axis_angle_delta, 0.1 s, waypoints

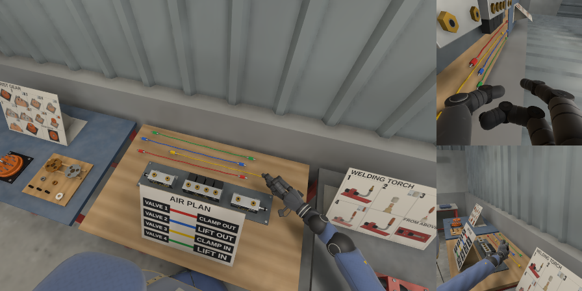R 658 -196 160, 53 84 -13, -1 15 99, 0, tips 0 -20 168, 15 31 178, -15 -25 119. Base. Camera 195 -134 1063, 52 19 -84, 33 -94 -1

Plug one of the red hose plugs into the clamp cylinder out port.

position: 3.1 3.2 -1.0; rotation: -0.49 0.18 0.85 4.8; gripper: 0.0; thumb: 0.0 -0.1 0.0; index: 0.0 0.1 0.0; middle: 0.0 0.0 0.0
base: 0.0 0.0 0.0
